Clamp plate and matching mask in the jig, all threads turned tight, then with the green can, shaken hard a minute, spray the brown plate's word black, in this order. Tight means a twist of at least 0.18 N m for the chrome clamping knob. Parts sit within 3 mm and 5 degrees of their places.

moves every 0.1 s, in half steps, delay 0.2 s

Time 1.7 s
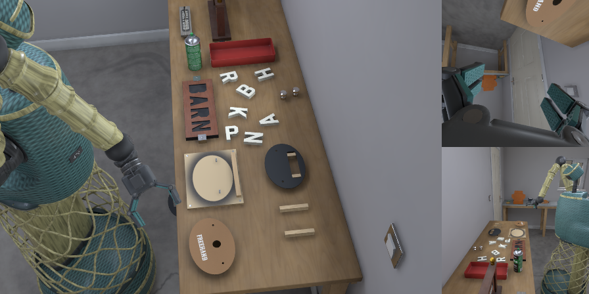C550 R440800440552549430586468541112e360665459

hold
Re502504474
Re506512434
Re509522411
Re511528405
R502500501e511532407
Re511534410
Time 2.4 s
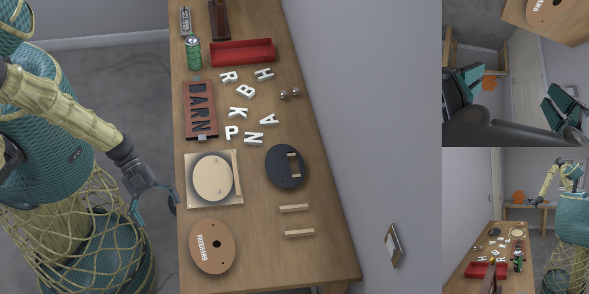C550 R440800440551549430586468541112e361669442

Re513538411
Re513542414
Re514546417
Re511550420
Re512552423
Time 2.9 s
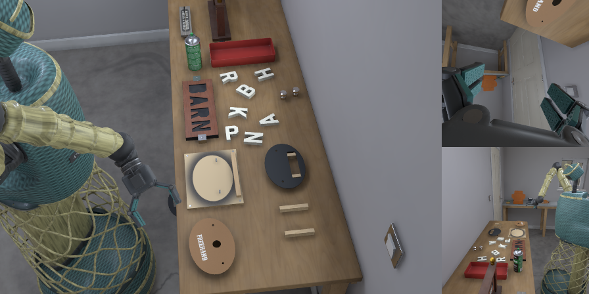C550 R440800440551549430586468540112e364680419

Re514556427
Re514558430
Re514560433
Re513562437
Re509544459
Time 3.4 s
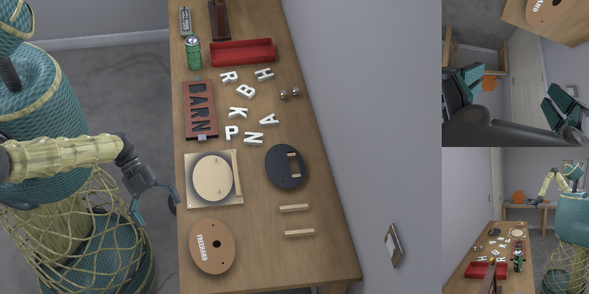C550 R440800440551549430586468540112e367696399

hold
R500498503
hold
hold
hold
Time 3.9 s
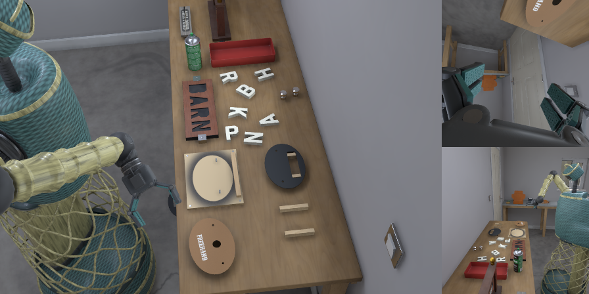C550 R440800440551549430586468540112e368701394

R503504502500496500496
R508508509500492503500
R517516513502484504500
R525524517502474507500e499518479
R528532522504464511500e492526468
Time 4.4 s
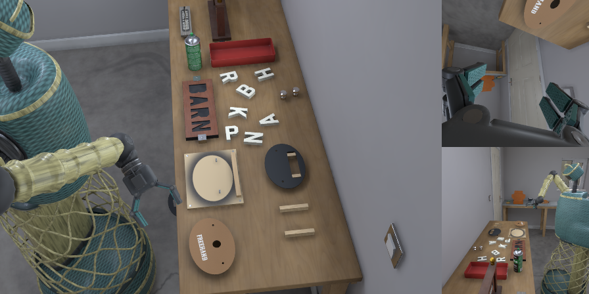C550 R443802442555550433584470546108e368702393

R532538525506458512500e485528463
R532540525505452514500e479530458
R530540523502450514500e473530456
R527538524502450514500e472530458
R526538522502448514500e471528462
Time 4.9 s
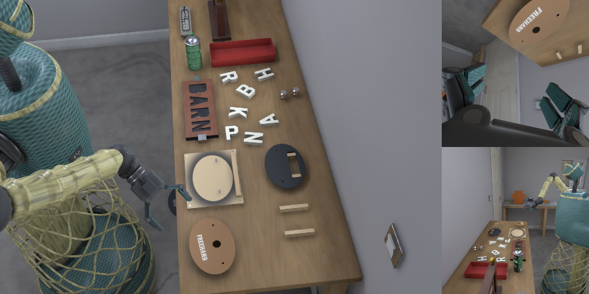C550 R451812447569559459563477574108e365709384

R527536521499448514500e473522466
R526536522498448516500e480518474
R524536521496450515500
R525534520496450512500
R524536521495448514500
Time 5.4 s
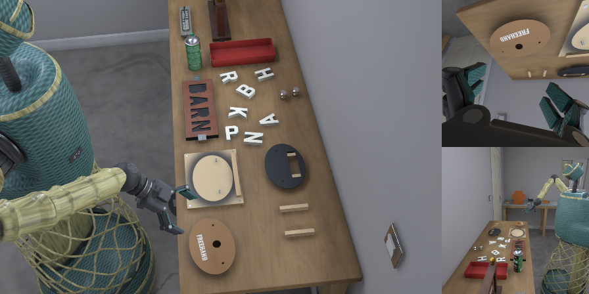C550 R458822453572569491526486595108e361714378

R526538522493448512500
R527540524491450511500
R528542522490452510500
R528546522490452510500
R530548523489456507500
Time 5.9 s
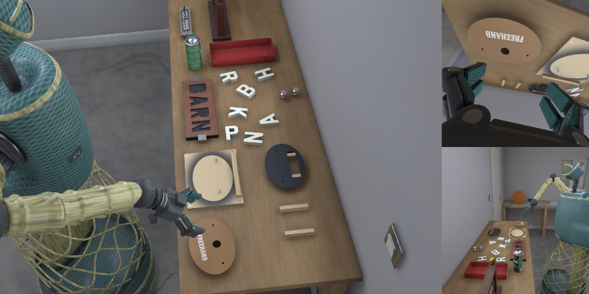C550 R466833458562577517481494598108e367709386

R528546522491462505500
R524544518492470504500
R517532513495482504500
R509520507498490503500
R505510504
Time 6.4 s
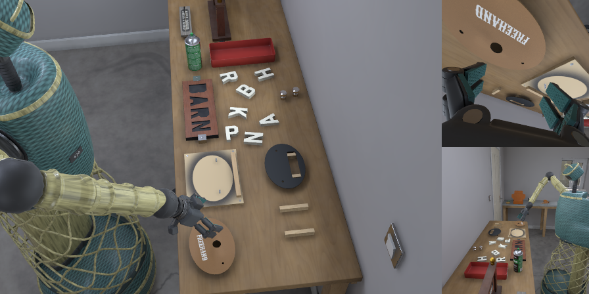C550 R473845464550581529451500587108e382705402

hold
hold
hold
hold
R500506500
R500516500
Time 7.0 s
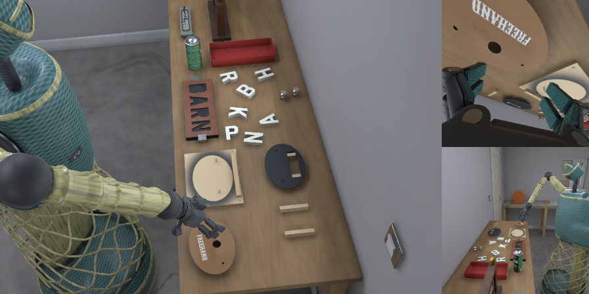C550 R473846464549582529449500586108e384705403

R499528502498498499500
R499536502
R499536502
R500530500
R500524500
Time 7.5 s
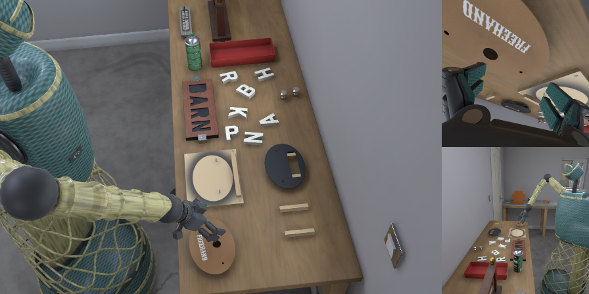C550 R473854464549582529449501586108e387714398

R499522502
R500516500
R500510500
hold
hold
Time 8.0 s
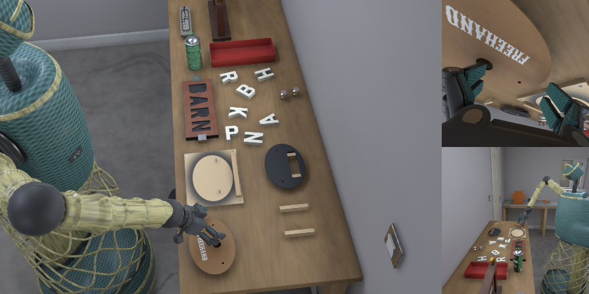C550 R473859464550582529449501586108e389720394

R500498500500500500476
hold
hold
hold
hold
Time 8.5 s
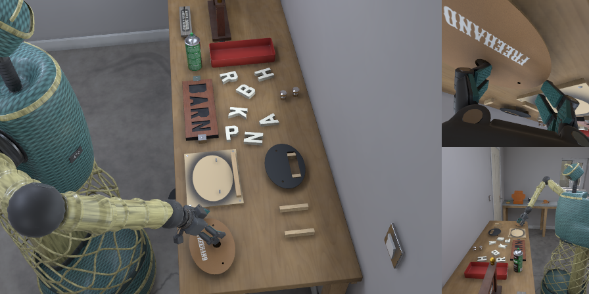C550 R473859464550582529449501586092e389720394

hold
R500494500
R500486503
R499474504
R500464510500500500500
R500456523
R499456540
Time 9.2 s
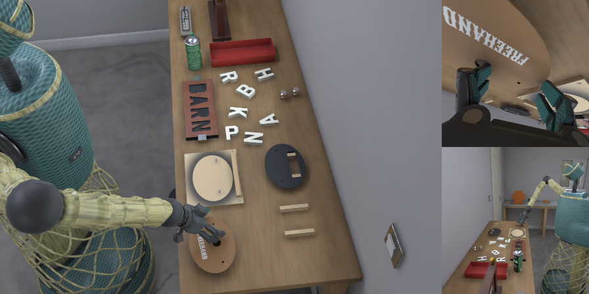C550 R473855465550582529449500586092e387715397

R502460560497502500500
R501468577499504502500
R503478588500506500500
R503484591500506500500
R502490592500504500500
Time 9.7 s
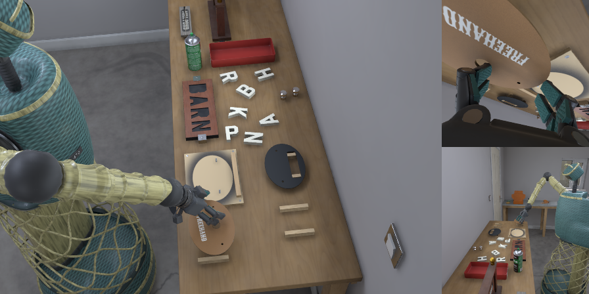C550 R473845480550582528451500587092e391706411

R501496594500506500500
R501500597500506500500
R501502597502506501500e543520549
R501506594500506500500e545524550
R502512592500506500500e546526556
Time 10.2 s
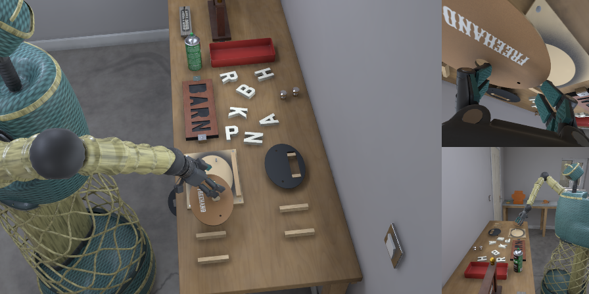C550 R474844505551582525456500590092e402708425

R501520590500504500500e546530558
R501524584500504500500e543532556
R499528570e539534548
R500530553e533534536
R500524533501500498500e524528521
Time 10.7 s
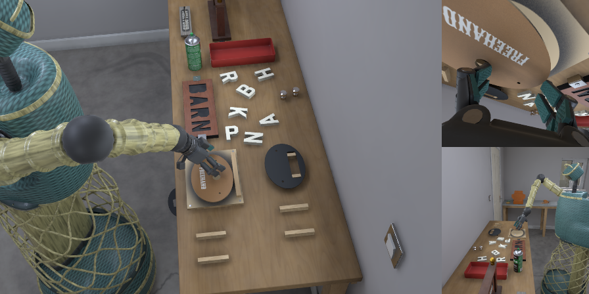C550 R475849529551583523461499592092e414716441

R499516517
R499508507
hold
hold
R498498499
